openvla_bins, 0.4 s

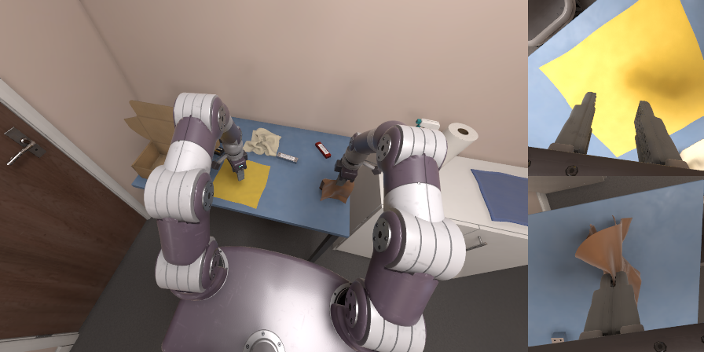R 311 24 820, 0 57 82, -24 80 -55, 3. L -112 -12 868, 0 56 83, -51 -71 49, 44. Base. Camera 1633, 0 -57 -82

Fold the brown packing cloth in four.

128 128 128 128 128 128 6 128 128 128 128 128 128 119 128 128 128
